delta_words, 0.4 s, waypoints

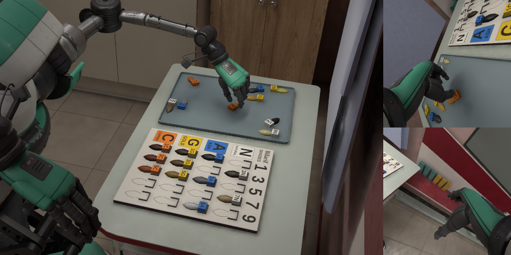R -197 621 549, 0 100 0, 97 0 -26, 96, tips 15 -12 123, 21 106 124, 4 106 125, -13 107 122, -28 104 102. L 155 897 1274, 21 97 12, -65 4 76, 17, tips 15 -24 125, 15 -70 126, 7 -43 74, -10 -40 66, -21 -39 60. Base. Camera 950, 1 62 79, 100 -2 0

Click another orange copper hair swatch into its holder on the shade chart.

R right 1 away 1 L down 6 away 32 tipaway 1 ccw 4 close 1t500500500i501501500m500499500r500500500l500500500 B500500500
